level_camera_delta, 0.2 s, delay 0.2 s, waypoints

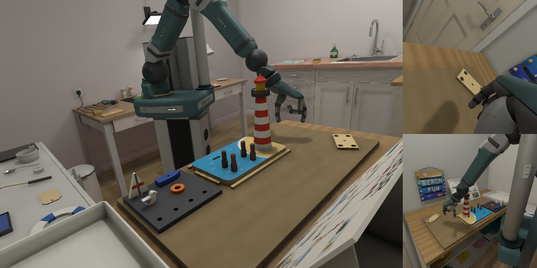R 283 282 835, -4 100 -8, 92 1 -38, 43, tips 15 7 125, 15 87 126, 6 43 74. Base. Camera 1239, -4 34 94, 99 12 0

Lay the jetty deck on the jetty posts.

R624527438496494500499t500500500i500499500m500500499 B500500500
